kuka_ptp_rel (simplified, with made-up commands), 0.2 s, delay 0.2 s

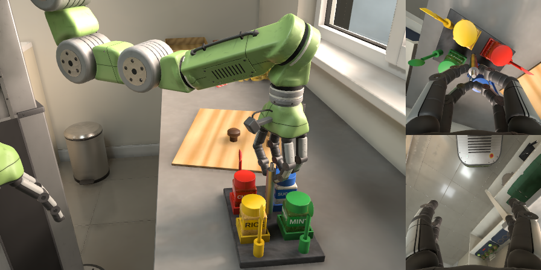R joints -23 -42 95 66 75 -165 8, 383 -67 137, 0 0 -100, 0 100 0, 126, tips 18 -74 147, 18 74 147, -18 74 147, -18 -74 147. L joints 22 14 64 32 56 -143 26, 556 389 130, 0 0 -100, -99 14 0, 12, tips 18 14 146, 18 -14 147, -18 -5 145, -18 6 145. Torso joints 739. Base. Camera 900 -95 508, -68 57 -46, 65 76 -2

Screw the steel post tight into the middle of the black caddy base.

R: PTP_REL {A1 -0.02, A2 0.05, A3 0.00, A4 -0.06, A5 -0.01, A6 0.00, A7 0.02}
L: PTP_REL {A1 -0.58, A2 1.91, A3 -3.84, A4 2.71, A5 1.76, A6 -2.16, A7 -19.58}
L: GRIP(0.0)
